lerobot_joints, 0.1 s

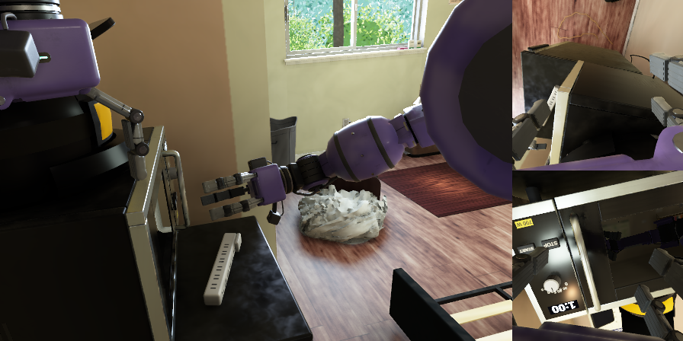R joints 126 67 -106 81 -139 -39 -105, 787 5 129, 31 95 -8, -86 31 41, 121. L joints 162 92 -89 103 117 -110 48, 550 265 310, 0 0 -100, 0 100 0, 128. Torso joints 179. Camera 173 296 451, 77 -53 -36, -59 -81 -7
{"right_j1.pos": 126.1, "right_j2.pos": 67.0, "right_j3.pos": -105.9, "right_j4.pos": 81.2, "right_j5.pos": -138.5, "right_j6.pos": -39.3, "right_j7.pos": -105.3, "right_grip.pos": 95, "left_j1.pos": 162.4, "left_j2.pos": 91.8, "left_j3.pos": -88.6, "left_j4.pos": 102.8, "left_j5.pos": 117.2, "left_j6.pos": -110.2, "left_j7.pos": 48.3, "left_grip.pos": 100, "t1.pos": 179.0}

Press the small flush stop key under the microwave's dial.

{"right_j1.pos": 126.4, "right_j2.pos": 65.9, "right_j3.pos": -106.4, "right_j4.pos": 79.4, "right_j5.pos": -139.1, "right_j6.pos": -40.7, "right_j7.pos": -103.7, "right_grip.pos": 100, "left_j1.pos": 162.4, "left_j2.pos": 91.8, "left_j3.pos": -88.6, "left_j4.pos": 102.8, "left_j5.pos": 117.3, "left_j6.pos": -110.2, "left_j7.pos": 48.3, "left_grip.pos": 100, "t1.pos": 179.0}
